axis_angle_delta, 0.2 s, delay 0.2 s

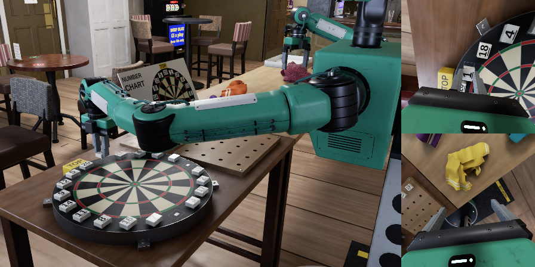R 392 -479 252, -1 0 -100, -48 -88 0, 110. L 755 326 56, -1 0 -100, -100 -1 1, 25. Base. Camera -64 1085 545, 47 -80 -37, -86 -52 2

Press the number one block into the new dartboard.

right position: 0.0 0.0 0.0
left position: 0.0 0.0 -0.3; rotation: -0.89 -0.46 -0.01 0.4; gripper: 0.0
base: 0.0 0.0 0.0
